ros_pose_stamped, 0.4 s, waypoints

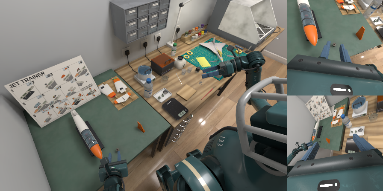R 429 -145 1109, 48 70 -53, 56 -71 -43, 110. L 303 414 896, 78 -19 -60, -23 -97 0, 30. Base. Camera 91 378 1582, 55 -28 -78, -42 -91 2
right_pose: {position: {x: 0.4294, y: -0.1451, z: 1.1086}, orientation: {x: -0.854, y: -0.189, z: -0.356, w: 0.329}}
right_gripper: {position: 0.1100}
left_pose: {position: {x: 0.3027, y: 0.4137, z: 0.8959}, orientation: {x: 0.889, y: -0.105, z: 0.442, w: 0.053}}
left_gripper: {position: 0.0302}
base: {forward: 0.0000, left: 0.0000, turn_left: 0.000}

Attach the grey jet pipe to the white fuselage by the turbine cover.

right_pose: {position: {x: 0.4295, y: -0.1450, z: 1.1086}, orientation: {x: -0.854, y: -0.189, z: -0.357, w: 0.329}}
left_pose: {position: {x: 0.3057, y: 0.4123, z: 0.8320}, orientation: {x: 0.889, y: -0.107, z: 0.441, w: 0.053}}
